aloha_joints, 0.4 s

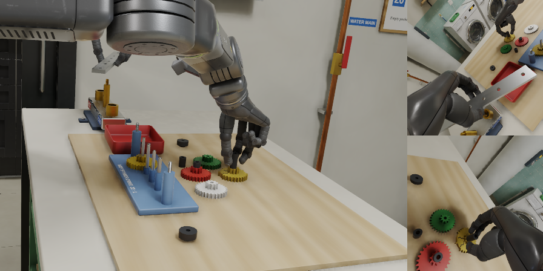R joints 96 14 -110 71 77 -41 38, 612 6 51, 0 0 -100, 87 49 0, 17, tips 15 30 124, 24 61 125, 6 63 125, -10 40 66, -22 39 60. L joints 132 80 -121 121 86 -59 22, 424 322 182, 0 0 -100, -94 35 0, 23, tips 15 -28 124, 24 -65 126, 6 -66 125, -10 -43 56, -22 -42 51. Torso joints 299. Base. Camera 194 -827 355, 37 89 -28, 93 -36 10
[2.299, 1.404, -2.120, 2.104, 1.506, -1.024, 0.376, 0.24, 0.015, -0.028, 0.124, 0.024, -0.065, 0.126, 0.006, -0.066, 0.125, -0.010, -0.043, 0.056, -0.022, -0.042, 0.051, 1.670, 0.249, -1.926, 1.238, 1.345, -0.710, 0.669, 0.18, 0.015, 0.030, 0.124, 0.024, 0.061, 0.125, 0.006, 0.063, 0.125, -0.010, 0.040, 0.066, -0.022, 0.039, 0.060, 0.299, 0.000, 0.000, 0.000]

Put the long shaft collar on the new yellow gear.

[2.300, 1.404, -2.120, 2.105, 1.507, -1.025, 0.376, 0.08, 0.017, -0.048, 0.118, 0.022, -0.053, 0.122, 0.006, -0.057, 0.121, -0.011, -0.044, 0.056, -0.022, -0.042, 0.051, 1.666, 0.249, -1.928, 1.238, 1.340, -0.707, 0.673, 0.00, 0.015, 0.036, 0.124, 0.024, 0.051, 0.125, 0.006, 0.055, 0.125, -0.010, 0.040, 0.066, -0.021, 0.039, 0.059, 0.299, 0.000, 0.000, 0.000]
